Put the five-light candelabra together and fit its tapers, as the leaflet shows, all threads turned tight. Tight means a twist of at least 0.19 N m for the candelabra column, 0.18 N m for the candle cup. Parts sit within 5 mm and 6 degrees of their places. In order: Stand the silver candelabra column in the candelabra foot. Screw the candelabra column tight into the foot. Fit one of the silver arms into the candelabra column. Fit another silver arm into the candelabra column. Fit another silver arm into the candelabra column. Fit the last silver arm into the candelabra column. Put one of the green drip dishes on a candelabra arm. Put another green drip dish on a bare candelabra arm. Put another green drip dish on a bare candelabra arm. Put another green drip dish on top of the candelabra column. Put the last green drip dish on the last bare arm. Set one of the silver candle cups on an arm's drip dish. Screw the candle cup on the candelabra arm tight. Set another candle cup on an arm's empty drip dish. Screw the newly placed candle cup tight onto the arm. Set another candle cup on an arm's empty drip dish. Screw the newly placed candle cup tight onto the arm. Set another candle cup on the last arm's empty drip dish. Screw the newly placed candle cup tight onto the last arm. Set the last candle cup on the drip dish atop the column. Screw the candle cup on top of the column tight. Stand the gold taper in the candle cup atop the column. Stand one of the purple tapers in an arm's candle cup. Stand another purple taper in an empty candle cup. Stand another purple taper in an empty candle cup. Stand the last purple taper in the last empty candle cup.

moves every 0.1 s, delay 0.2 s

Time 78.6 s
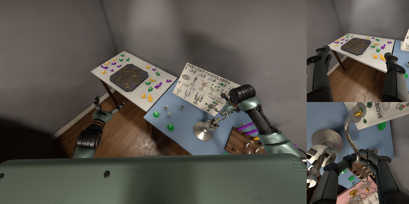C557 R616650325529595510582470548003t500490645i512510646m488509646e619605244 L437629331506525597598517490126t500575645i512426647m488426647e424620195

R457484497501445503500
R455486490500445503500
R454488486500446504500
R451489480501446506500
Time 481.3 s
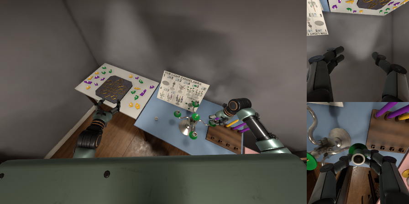C557 R608674318496600501592504460020t500481646i512518646m488518646e617608238 L437629331506525597402483510068t500543646i512459647m488458647e424620195

R500499498498553501500t500511496i500494498m500494498
R500499498499535500500t500512496i500493498m500493498
R500499499499514500500
hold
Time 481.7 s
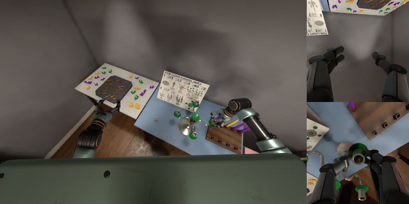C557 R608674318496600501539502408020t500481645i512518646m488518646e617607238 L437629331506525597402483510068t500543646i512459647m488458647e424620195

R500499498500500500500
R500499498t500507497i500496498m500495498
Rt500509497i500495498m500494498
Rt500507498i500496499m500495499
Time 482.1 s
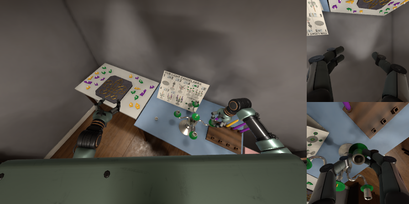C557 R608674318496600501534502406020t500481645i512518646m488518646e617607238 L437629331506525597402483510068t500543646i512459647m488458647e424620195

Rt500503499i500499500m500498500
R501499498500499500500t500499500i500501500m500501500
Rt500498500i500502500m500502500
R500499499500495500500t500497500i500504500m500504500
R500499499501477500500t500497500i500505500m500505500
R499499499502457500500i500502500
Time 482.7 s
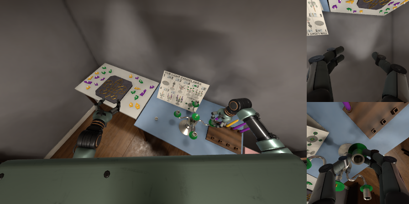C557 R608674318496600501535502406024t500478646i512519646m488519646e617607238 L437629331506525597402483510068t500543646i512459647m488458647e424620195

R499499499502447499500
R499499499503443499500
R499499499503444499500
R499499499502443499500i500501500
